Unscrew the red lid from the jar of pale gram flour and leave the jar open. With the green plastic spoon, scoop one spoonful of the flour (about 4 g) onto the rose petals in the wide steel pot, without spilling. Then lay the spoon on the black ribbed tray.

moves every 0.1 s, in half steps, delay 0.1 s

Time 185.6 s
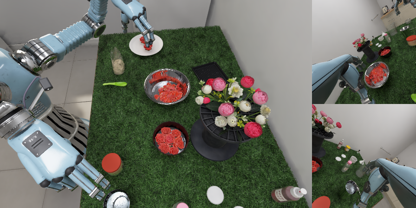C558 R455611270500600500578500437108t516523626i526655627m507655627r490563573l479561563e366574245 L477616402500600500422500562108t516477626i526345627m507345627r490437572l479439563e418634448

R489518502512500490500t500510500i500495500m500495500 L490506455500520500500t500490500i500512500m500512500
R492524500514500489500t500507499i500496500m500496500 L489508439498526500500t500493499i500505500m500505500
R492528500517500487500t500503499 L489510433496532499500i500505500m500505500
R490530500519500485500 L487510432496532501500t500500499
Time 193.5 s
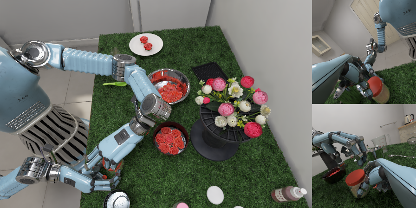C558 R453669286554550568578500438055t516555628i526627627m507625627r491563559l478562551e335688268 L457650289490599493580513559080t516459627i526363627m506362627r491437572l479439562e464631373

Rr499502499e483476513 Le490482500
Re481472513 Le488480500
Re481468513 Le486478499
Re481464513 Le486476499
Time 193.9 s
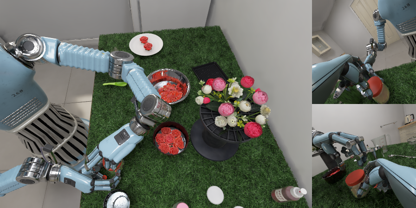C558 R453669286554550568578500438055t516555628i526627627m507625627r490565558l478563551e332683271 L457650289489599493580513559080t516459627i526363627m506362627r491437572l479439562e461627373

Re481462513 Le484474497
Re483460513 L498502500e484474497
Re485460513 Le484472497
Re486460511 Le485472495
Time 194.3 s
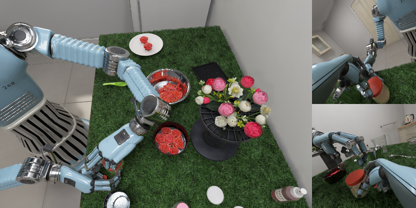C558 R453669286554550568578500438055t516555628i526627627m507625627r490565558l478563551e328674274 L457650289489599493580513559080t516459627i526363627m506362627r491437572l479439562e458622372

Re488460512 Le485472493
Re490460510 L500500500e485472493
Re492460511 Le485472493
Re492460511 Le485470491
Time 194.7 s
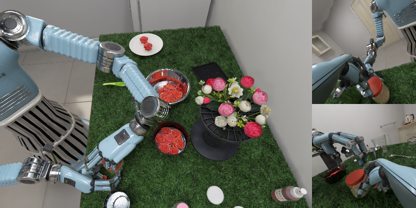C558 R453669286554550568578500438055t516555628i526627627m507625627r490565558l478563551e325665276 L457651289489599493580513559080t516459627i526363627m506362627r491437572l479439562e454615371

Re494460511 Le483470491
Re496460509 L500498500e484470489
Re497460507 Le484470489
R498500500e498466508 Le488474489
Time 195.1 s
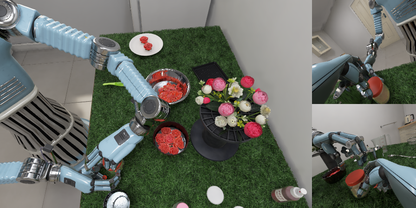C558 R453669286554550568578500438055t516555628i526627627m507625627r490565558l478563551e323656278 L457650289489599493580513559080t516459627i526363627m506362627r491437572l479439562e451609368

Re499474506 Le489478492
R500498500e499478504 L500498500e491482494
Re499482504 Le493486495
hold
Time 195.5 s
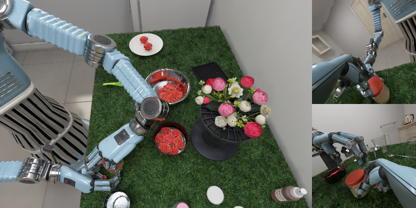C558 R453669286554550568578500438055t516555628i526627627m507625627r490565558l478563551e323650279 L457650289490599493580513559080t516459627i526363627m506362627r491437572l479439562e448604366

Re500494502
hold
hold
hold
